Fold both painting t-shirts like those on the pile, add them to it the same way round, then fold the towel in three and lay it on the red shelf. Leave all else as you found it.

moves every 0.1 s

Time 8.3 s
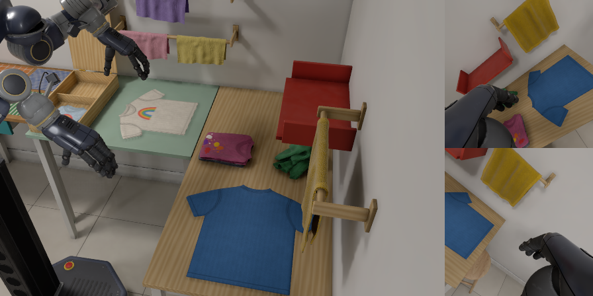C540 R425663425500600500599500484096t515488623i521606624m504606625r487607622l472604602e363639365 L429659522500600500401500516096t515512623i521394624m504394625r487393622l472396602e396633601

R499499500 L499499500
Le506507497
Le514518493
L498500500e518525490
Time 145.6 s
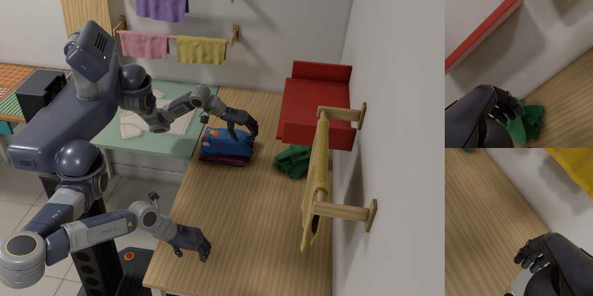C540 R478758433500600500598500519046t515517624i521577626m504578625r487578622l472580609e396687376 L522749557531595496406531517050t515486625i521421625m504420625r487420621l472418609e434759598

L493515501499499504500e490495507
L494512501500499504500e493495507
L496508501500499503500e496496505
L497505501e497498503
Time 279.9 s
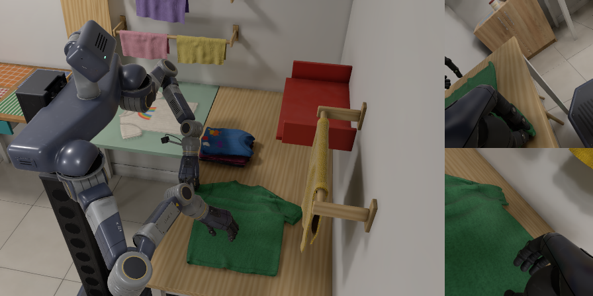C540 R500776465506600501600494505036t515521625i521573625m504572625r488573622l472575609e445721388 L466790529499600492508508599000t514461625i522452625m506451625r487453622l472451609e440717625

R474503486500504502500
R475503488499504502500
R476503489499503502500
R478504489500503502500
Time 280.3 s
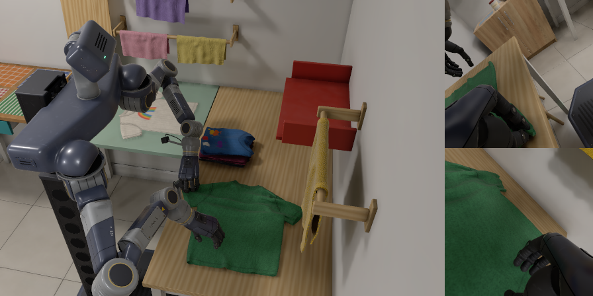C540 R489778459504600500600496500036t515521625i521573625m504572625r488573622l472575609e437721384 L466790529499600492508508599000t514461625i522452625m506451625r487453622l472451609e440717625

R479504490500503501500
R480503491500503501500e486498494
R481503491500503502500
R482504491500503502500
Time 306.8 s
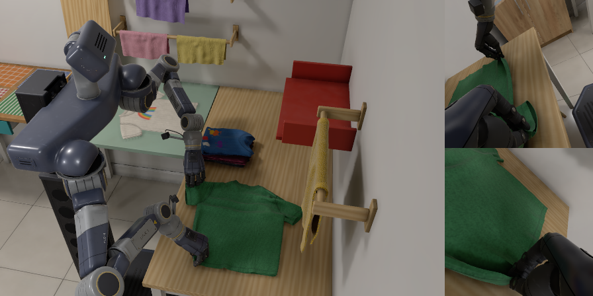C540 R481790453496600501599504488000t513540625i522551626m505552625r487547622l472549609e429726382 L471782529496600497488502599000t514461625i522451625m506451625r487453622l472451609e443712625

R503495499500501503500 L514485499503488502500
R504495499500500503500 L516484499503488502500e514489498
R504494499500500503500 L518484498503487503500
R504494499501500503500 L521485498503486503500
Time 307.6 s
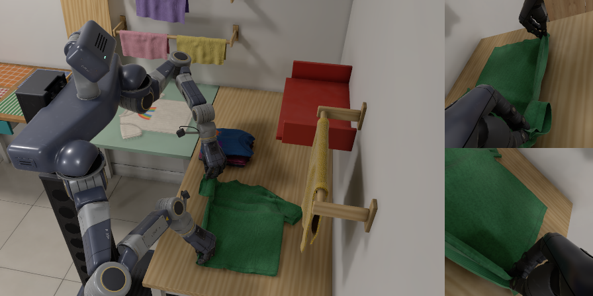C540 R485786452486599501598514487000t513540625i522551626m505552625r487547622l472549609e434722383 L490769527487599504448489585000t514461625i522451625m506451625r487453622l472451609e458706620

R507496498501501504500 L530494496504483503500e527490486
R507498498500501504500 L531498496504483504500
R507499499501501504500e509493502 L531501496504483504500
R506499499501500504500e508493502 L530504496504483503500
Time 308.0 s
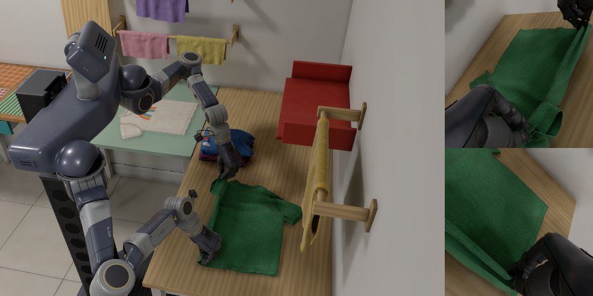C540 R489785451479598503597521486000t513540625i522551626m505552625r487547622l472549609e437720383 L504768525479598506429481568000t514461624i522451625m506451625r487453622l472451609e470703614

R506499498500500504500 L529506496505484503500
R505500499500501504500 L526508496504484503500
R505501499501501504500 L524510496504485502500
R505502499501500504500 L522512497504486502500
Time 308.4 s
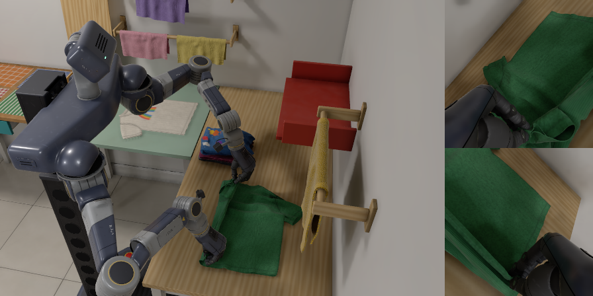C540 R491785451473596504595527485000t513540625i522551626m505552625r487547622l472549609e440719384 L516772523473596507416473548000t514461624i522451625m506451625r487453622l472451609e479703605

R504502499501500503500 L519513497504487502500e517501481
R503502499500501503500 L516514497503487502500
R503502499500501503500 L514513498503488502500
R502502500500500502500 L512512498503489502500
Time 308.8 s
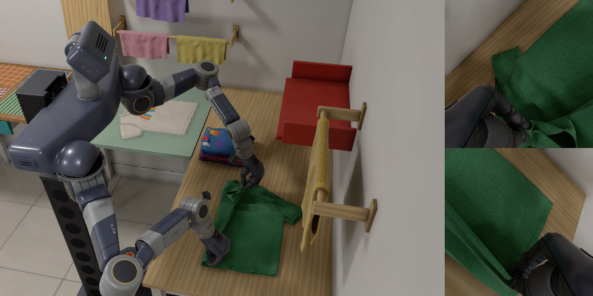C540 R493786450468595505593532485000t513540625i522551626m505552625r487547622l472549609e442719385 L524778522468594506410468529000t514461624i522451625m506451625r487453622l472451609e485705598

R502502500500500502500 L510512498503490502500
R501503500501500502500 L508512498502491502500
R501503499501500502500 L507512498502491501500
R501502499500501502500 L506512499502491501500
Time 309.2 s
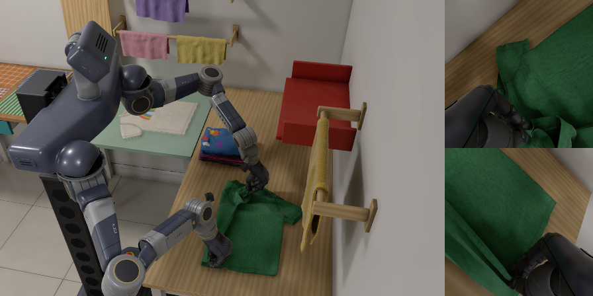C540 R494787450465594506592535485000t513540625i522551626m505552625r487547622l472549609e443719386 L529784521464593504408464514000t514461624i522451625m506451625r487453622l472451609e489708592

R501502500500501502500 L505511499502492501500
L503506499
hold
L499499500500500500500
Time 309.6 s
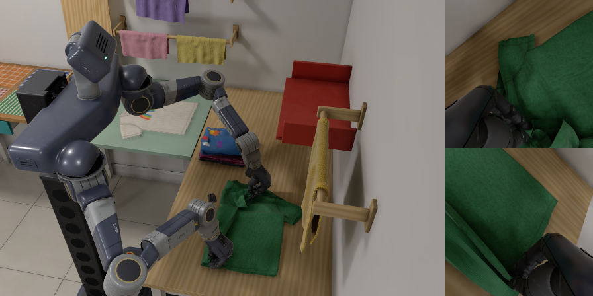C540 R495788450463593506592537484000t513540625i522551626m505552625r487547622l472549609e444720386 L530787520463593503407463507000t514461624i522451625m506451625r487453622l472451609e490709590

hold
hold
R501500500 L500500502500499500500
R502500499 L502501503
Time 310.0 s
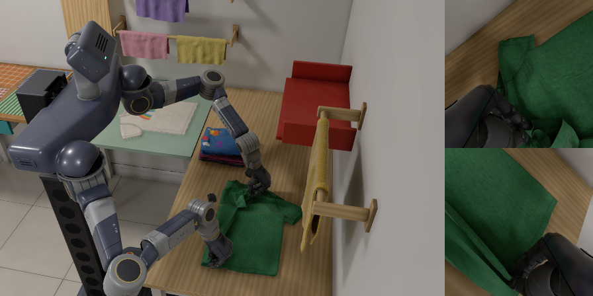C540 R495788450463593506592537484000t513540625i522551626m505552625r487547622l472549609e444720386 L530787521463593503408462506000t514461624i522451625m506451625r487453622l472451609e490709590

R503501499500499500500 L503501504500498500500e500498500
R504501499 L503502505500498500500
R505501499 L504502506500498500500
R505501499 L504502506500498500500
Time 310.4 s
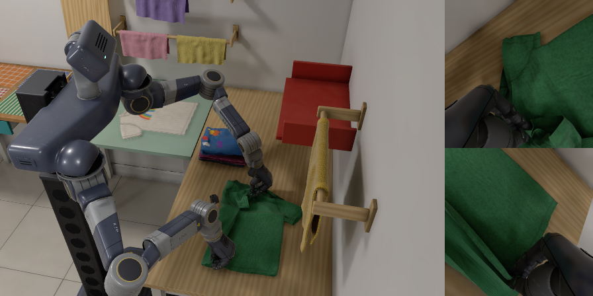C540 R497789449463593506592537485000t513540625i522551626m505552625r487547622l472549609e444720387 L532788522462593502407462504000t514461624i522451625m506451625r487453622l472451609e490709590

R504500499 L503501505500498500500
R503500498 L502501504500498500500
hold
hold
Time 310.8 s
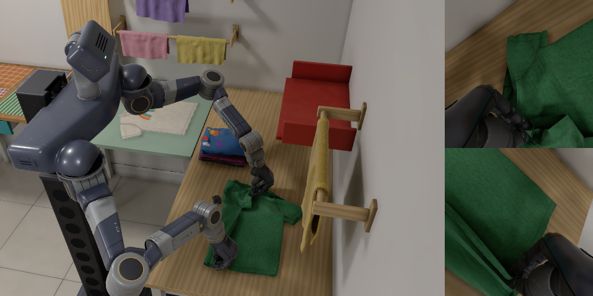C540 R499789449463593506592537485000t513540625i522551626m505552625r487547622l472549609e445720387 L534789524462593501407462502000t514461624i522451625m506451625r487453622l472451609e489710590

hold
hold
hold
L499499501
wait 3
Rt505531485i498483492m500492496r500503500l500502500 L500499500500501499500t505470485i497516492m499507495r500497500l499498501
R500500500500500499500t503512494i499500499m499504499r499510501l498510501 L500499500500501498500t503489495i499498500m498494499r499489501l498490502
R500500500500500498500t502488499i500515500m499514500r500518501l499522501 L500499501500501497500t501512500i500483501m498484501r499479501l499479501
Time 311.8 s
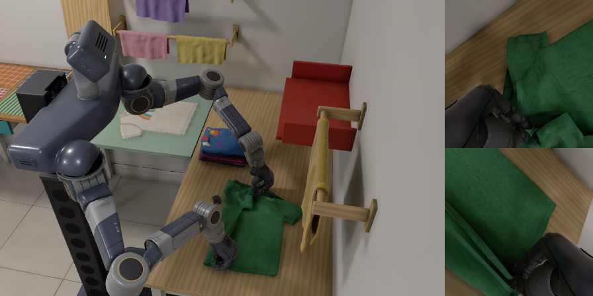C540 R499789449464593506592537485000t512541624i520553626m504554625r487550622l472552610e445720387 L534788524463593501407463503000t514460624i522449626m505449625r487449622l471448610e489710591

R500500500500500497500t503479500i501519500m500518500r500519500l500523500 L500499501500501497500t501521500i499479500m499481500r500478500l500477500
R500499500500500497500t502476501i501518499m500517500r501513499l502515499 L500499499500501497500t500525501i499480499m500485499l501485499
R501499501499500497500t500487501m500509500r501508499l502507499 L501499498500501497500t500513500m500488499r501491499l502493499
R502500500499500497500t500497500i500503499m500503500r500506499 L501499499500501497500t500504500m500493500l501496499
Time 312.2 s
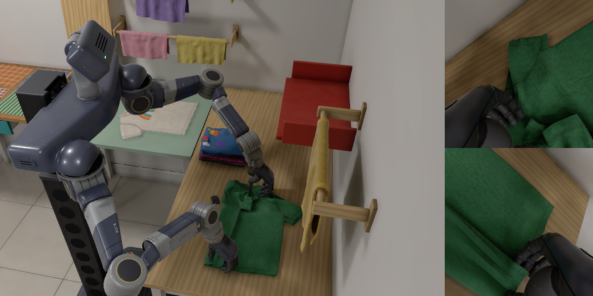C540 R499789449468595505593533485038t515520624i521573625m504573625r488569622l472574610e444720387 L535788524468595502405468504039t515482624i521427625m504429625r487427622l472426610e489710591

R502500500500500497500 L501499500499502497500t500499500i500499500
R502500500500500497500 L501498500499502496500
R502500500499500496500 L501498499500502495500
R503500500499500495500e500499499 L503499498500502495500
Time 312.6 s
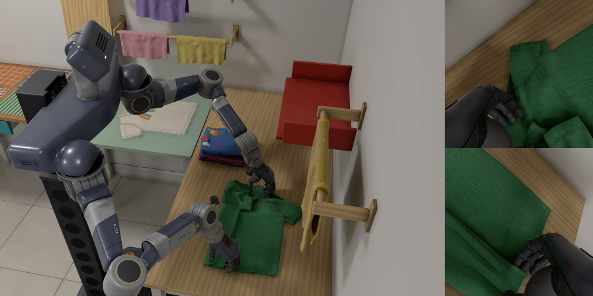C540 R501790448473596504595528485037t515521624i521573625m504573625r487573621l473575609e443721387 L536788524473596502404473507041t515481624i521425625m504425625r488425622l472423609e488710592

R504500499499500495500 L504500498499502494500e501498499
R506500498499500494500 L504499498499503494500e499498502
R508500499499500494500 L504498498500503493500e499501501
R508500499499500494500 L505499497499503493500e499502501
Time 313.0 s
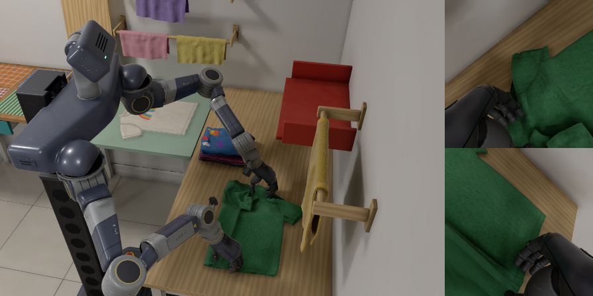C540 R504790448481598503597519484037t515521624i521573625m504573625r487573621l473575609e443721387 L538788523483598502402483511040t515481624i521426625m504425625r488425622l472423609e488709593

R509500499499500494500 L506499497499504493500
R510499499499500493500 L506498496499505493500
R511498498499500493500 L507497495499506494500
R512498497499500493500 L509496495499506494500
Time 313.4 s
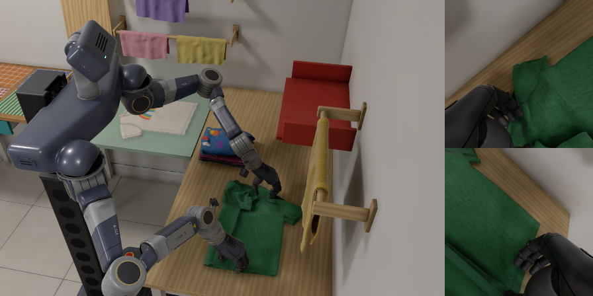C540 R509790447490600501598510484037t515521624i521573625m504573625r487573621l473575609e442722387 L542787521493600501402492519040t515481624i521426625m504425625r488425622l472423609e487710594

R514497498499500494500 L510495495499506493500
R515493498500500496500 L512493493498506494500
R516489498500500497500 L514491492498507494500
R517487498e511490503 L515490491498507495500
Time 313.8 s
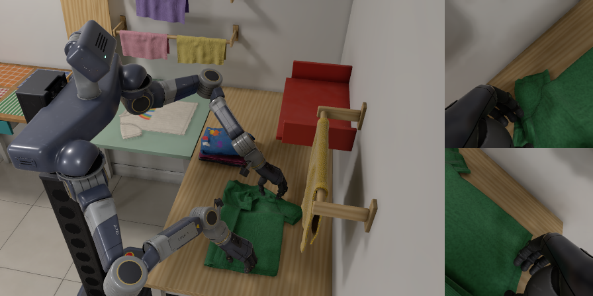C540 R517787446497600501599503484037t515521624i521573625m504573625r487573621l473575609e444723388 L548785517502600499404502528040t515481624i521426625m504425625r488425622l472423609e488710593

R518486498500500499500 L515490491498507495500
R518488497500500498500 L515491491499507495500e505496493
R517491498 L514493490499507495500e505496493
R516495498 L514496490499506497500e505497492
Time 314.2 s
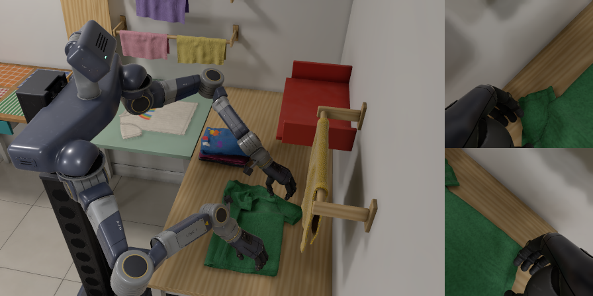C540 R525782445499600500599501484037t515521624i521573625m504573625r487573621l473575609e448719389 L555781513509600497408509539040t515481624i521426625m504425625r488425622l472423609e489709591

R516497498 L513499491499505499500e506497490
R515499498 L513499492499505499500
R514500499 L512500492500505499500
R514499499500500500500 L510500492500505499500
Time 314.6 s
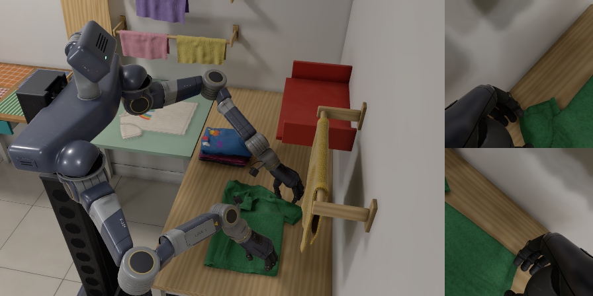C540 R532782444499600500599501484037t515521624i521573625m504573625r487573621l473575609e452718391 L562781509510599495412511546040t515481624i521426625m504425625r488425622l472423609e492708586

R513499499 L509501492499504499500
R512500499 L509501492499504500500
R512501499e509497507 L509501493500504500500
R511501499500500500500 L509501493500503499500
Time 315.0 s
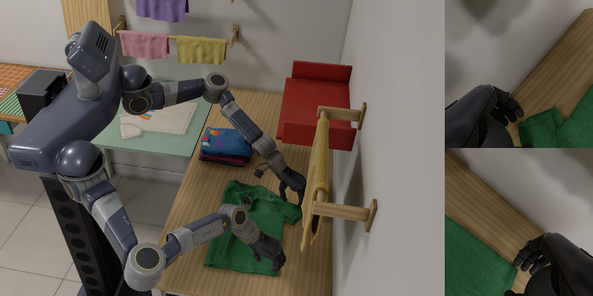C540 R538782443499600500599501484037t515521624i521573625m504573625r487573621l473575609e455718394 L566782505510599494415511552040t515481624i521426625m504425625r488425622l472423609e494708582

R510500499 L508501494500503499500
R509500499 L507502494500504499500
R509501499 L506502494499503499500
R505501500500500500500 L503501496
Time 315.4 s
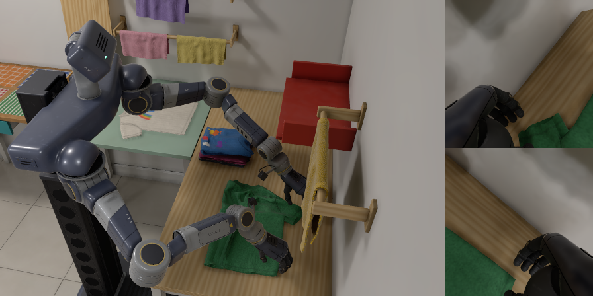C540 R543783443498600500599502484037t515521624i521573625m504573625r487573621l473575609e458718396 L570783502510599493418513556040t515481624i521426625m504425625r488425622l472423609e495711578

hold
L498499501500500500500
L498499501e502498497
R499499500
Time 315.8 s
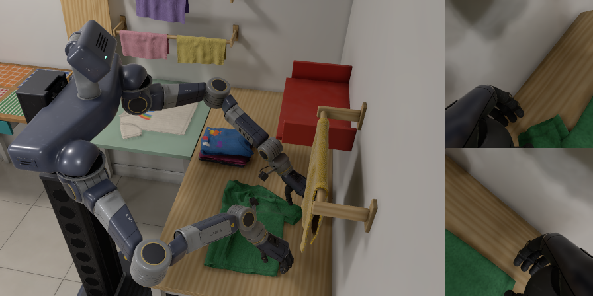C540 R544783443498600500599502484037t515521624i521573625m504573625r487573621l473575609e458718396 L570783502510599493418513556040t515481624i521426625m504425625r488425622l472423609e495710577

hold
hold
R499502500 L500502500501500501500
R499506500500500501500 L500506500502501503500
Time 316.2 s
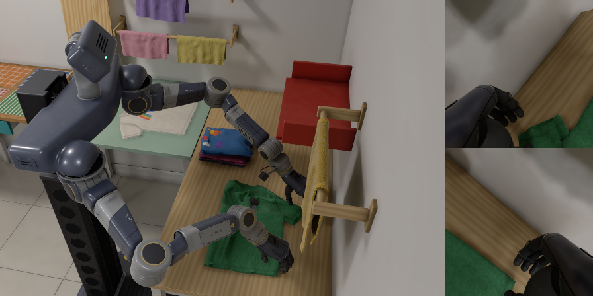C540 R544783443498600500599502484037t515521624i521573625m504573625r487573621l473575609e458718396 L571783502510599493418512556040t515481624i521426625m504425625r488425622l472423609e496710577

R500510500 L501509499503501504500
R500511501 L502510499504501505500
R500511500 L502511499504502505500
R500511500500501500500 L501511499503502505500
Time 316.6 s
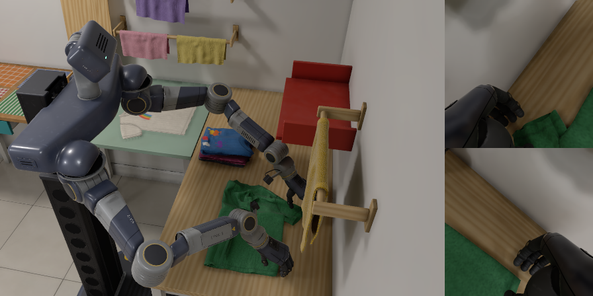C540 R544788442497600501599503484037t515521624i521573625m504573625r487573621l473575609e458721398 L572788502502600499419503558040t515481624i521426625m504425625r488425622l472423609e497714571

R499509501e503502504 L500509500503501504500
R499507501 L500507500503501503500
hold
R499501500
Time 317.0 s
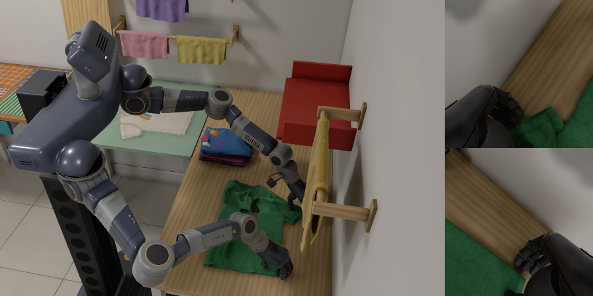C540 R544792443497600501599503483037t515521624i521573625m504573625r487573621l473575609e459721398 L572792502497600502420496560040t515481624i521426625m504425625r488425622l472423609e497716567

hold
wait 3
L499500500
R499500500 L499501500
R499501500 L498502500
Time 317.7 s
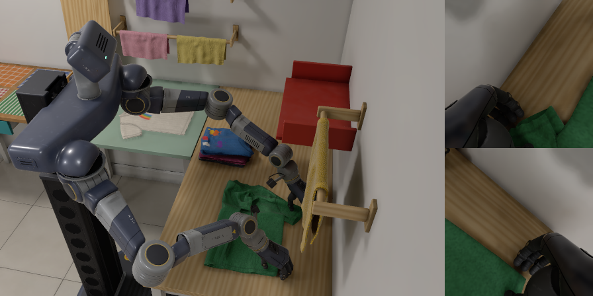C540 R544792443497600501599503483037t515521624i521573625m504573625r487573621l473575609e459722398 L572792502497600502420497559040t515481624i521426625m504425625r488425622l472423609e497716566

L498502501
R499501501 L498503501
L498503501
L498504501
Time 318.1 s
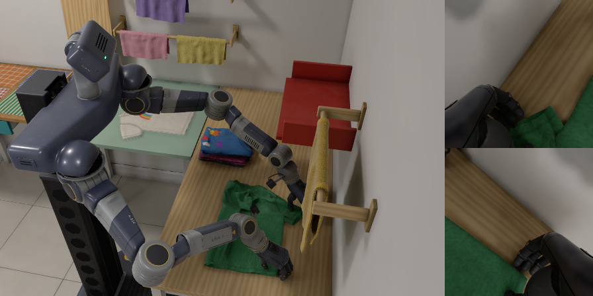C540 R544792443497600501599503483037t515521624i521573625m504573625r487573621l473575609e459722399 L572792502498600502420497559040t515481624i521426625m504425625r488425622l472423609e497717566

R499501500
hold
R500501500
hold
R499502500
Ri500500501
R499502500500500501500 Lt500500501
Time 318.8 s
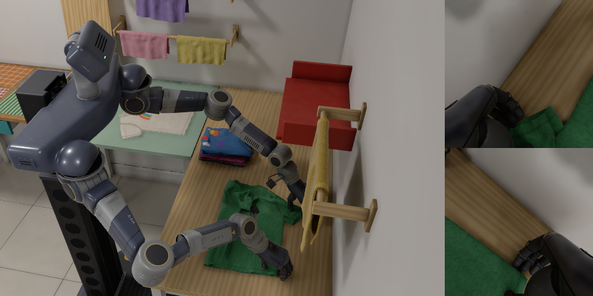C540 R544793443497600501599503484037t515521624i521572625m504573625r487573621l473575609e459722399 L572792502498600502420497559040t515481624i521426625m504425625r488425622l472423609e497717566

hold
Ri500501500
hold
Li500500501
Rt500500501
R498502500t500505500i500496500m500495500r500496500l500496500 Lt500493499i500505500m500504500r500505500l500505500
R497502500 L497504502i500506499
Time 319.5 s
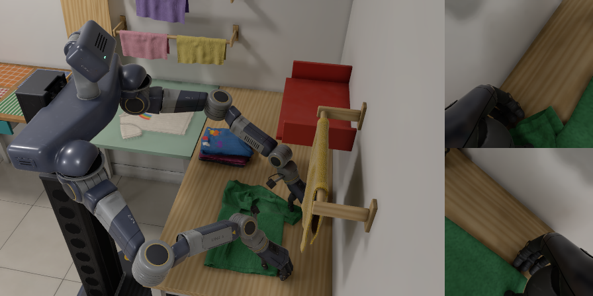C540 R544793443497600501599503484036t515521625i521572625m504572625r487572621l473574609e459722399 L572792501498600502420497559039t515480625i521427626m504426625r488426622l472424609e497717566

R496502501t500506500m500495500r500496500l500496500 L495504503i500507499m500504500r500505500l500505500
R495502501t500505500i500495500m500495500r500496500l500495500 L495503504t500496500i500506500m500504500r500505500l500505500
R495502501t500505500m500495500r500496500l500495500 L495503504t500497500i500504500m500504500r500505500l500505500
R495502501t500505500i500495500m500495500r500496500l500495500 L495503503t500497500i500505500m500504500r500505500l500505500
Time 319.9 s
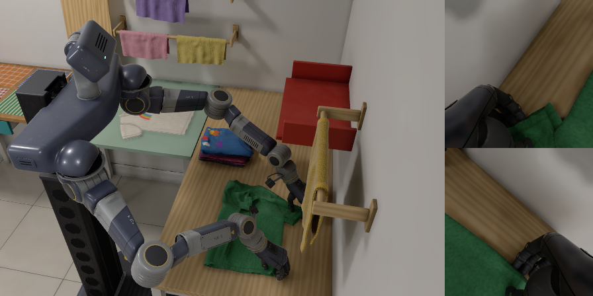C540 R543793443497600501599503483024t515527625i521567625m504565625r487567621l472568610e458722398 L571792502498600502420497559026t515473624i521431626m504432625r488433622l472431609e497716568

R495502501t500505500i500495500m500495500r500496500l500495500 L495504503t500497500i500506500m500504500r500505500l500506500
R495502501t500504500i500495500m500495500r500496500l500494500 L495504503t500497500m500504500r500505500l500506500
R495503500t500504500i500495500m500495500r500496500l500494500 L494503504t500497500i500506499m500504500r500505500l500506500
R496503500t500504500i500494500m500495500r500496500l500494500 L494504504t500497500i500507499m500504500r500505500l500506500
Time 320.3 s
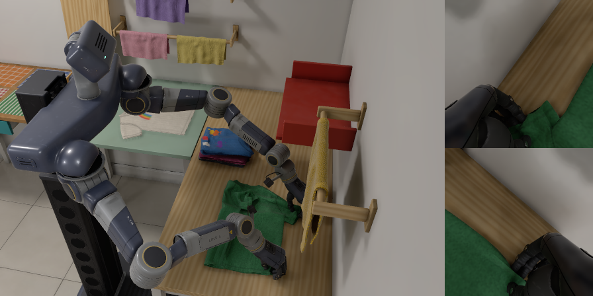C540 R542793443497600501599503484012t515533624i521562626m504559625r487562621l472561610e457723398 L570792503498600502420497559018t515469624i521436626m504437625r488439622l472438609e496716570

R495502501t500504500i500494500m500495500r500496500l500494500 L495504503t500497500m500504500r500505500l500506500
R495503501t500504500i500494500m500495500r500496500l500494500 L496503503t500498500i500504500m500505500r500505500l501506500
R496503500t500504500i500494500m500495500r500496500l500494500 L496503503t500498501i500504500m500505500r500505500l501506500
R495503500t500504500i500493499m500495500r500496500l500494500 L495503503t500498501i500505500m500505500r500505500l500506500
